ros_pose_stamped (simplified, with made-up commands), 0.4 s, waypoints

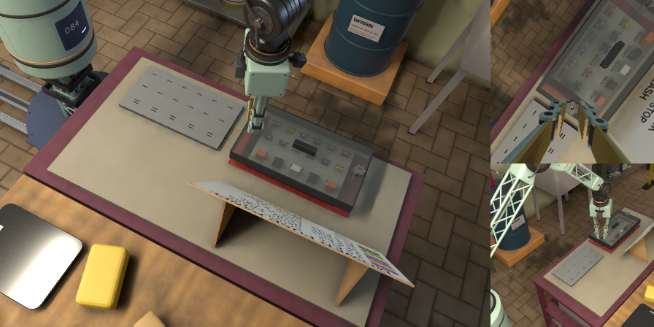R 838 -146 969, 0 -1 -100, 49 -87 0, 25. Base. Camera 1022 -716 1800, -16 47 -87, 89 44 8
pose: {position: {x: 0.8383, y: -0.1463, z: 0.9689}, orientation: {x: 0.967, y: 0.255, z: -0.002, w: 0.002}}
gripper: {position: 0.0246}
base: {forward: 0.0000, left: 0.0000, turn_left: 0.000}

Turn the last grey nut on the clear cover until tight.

pose: {position: {x: 0.8397, y: -0.1461, z: 0.9689}, orientation: {x: 1.000, y: 0.004, z: -0.001, w: 0.001}}
gripper: {position: 0.0389}
base: {forward: 0.0001, left: 0.0000, turn_left: 0.000}
